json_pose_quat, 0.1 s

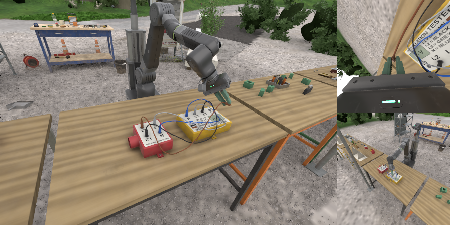R 697 155 183, 37 55 -75, -67 -40 -63, 11. Base. Camera 1113 -337 506, -74 38 -56, 42 90 6
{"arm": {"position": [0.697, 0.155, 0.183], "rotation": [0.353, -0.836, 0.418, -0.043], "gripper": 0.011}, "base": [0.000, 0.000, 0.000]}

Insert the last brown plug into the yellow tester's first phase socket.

{"arm": {"position": [0.680, 0.160, 0.191], "rotation": [0.329, -0.861, 0.374, -0.102], "gripper": 0.000}}
